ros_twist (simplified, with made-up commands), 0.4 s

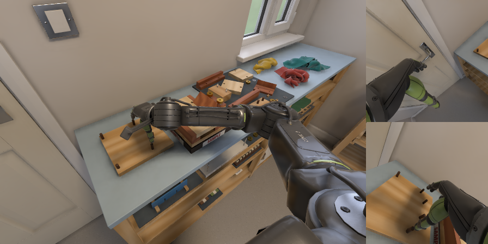R 540 -99 86, 28 5 -96, 94 18 29, 96, tips 15 -12 123, 24 106 124, 7 106 125, -10 40 66, -21 39 59. L 480 328 318, 0 0 -100, -100 0 0, 96, tips 15 12 123, 21 -106 124, 4 -106 125, -13 -107 122, -28 -104 102. Base. Camera 96 -36 513, 65 -33 -69, -45 -89 0

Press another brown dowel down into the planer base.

right_twist: {linear: {x: -0.002, y: 0.002, z: -0.027}, angular: {x: 0.00, y: 0.00, z: 0.00}}
right_gripper: {position: 0.096}
right_thumb: {thumb_x: 0.000, thumb_y: 0.000, thumb_z: 0.000}
right_index: {index_x: 0.000, index_y: 0.000, index_z: 0.000}
right_middle: {middle_x: 0.000, middle_y: 0.000, middle_z: 0.000}
right_ring: {ring_x: 0.000, ring_y: 0.000, ring_z: 0.000}
right_little: {little_x: 0.000, little_y: 0.000, little_z: 0.000}
left_twist: {linear: {x: 0.000, y: 0.000, z: 0.000}, angular: {x: 0.00, y: 0.00, z: 0.00}}
left_gripper: {position: 0.096}
left_thumb: {thumb_x: 0.000, thumb_y: 0.000, thumb_z: 0.000}
left_index: {index_x: 0.000, index_y: 0.000, index_z: 0.000}
left_middle: {middle_x: 0.000, middle_y: 0.000, middle_z: 0.000}
left_ring: {ring_x: 0.000, ring_y: 0.000, ring_z: 0.000}
left_little: {little_x: 0.000, little_y: 0.000, little_z: 0.000}
cmd_vel: {linear: {x: 0.000, y: 0.000}, angular: {z: 0.000}}
